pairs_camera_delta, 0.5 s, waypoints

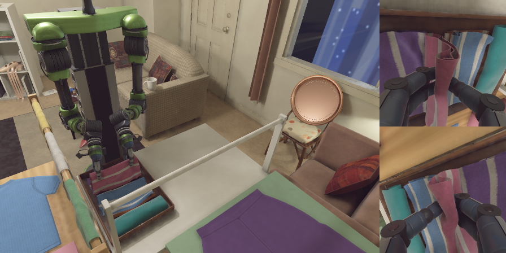R -431 236 1137, 6 98 20, -38 -16 91, 0, tips 0 -7 144, 12 7 146, -12 8 146. L -304 185 1217, 9 97 22, 53 14 -84, 0, tips 0 7 144, 12 -6 145, -12 -7 146. Base. Camera 1004, 5 -80 -59

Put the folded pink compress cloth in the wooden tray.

R: position x=-22 y=+12 z=+45 rotation rx=+1.3 ry=+0.1 rz=-0.1 thumb thumb_x=+0 thumb_y=+17 thumb_z=-9 index index_x=+0 index_y=-14 index_z=-7 middle middle_x=+0 middle_y=-15 middle_z=-7 | L: position x=-22 y=+12 z=+44 rotation rx=+0.8 ry=+0.0 rz=+0.0 thumb thumb_x=+0 thumb_y=-16 thumb_z=-8 index index_x=+0 index_y=+13 index_z=-6 middle middle_x=+0 middle_y=+13 middle_z=-6 | base forward=+0 left=+0 turn_left=+0.0
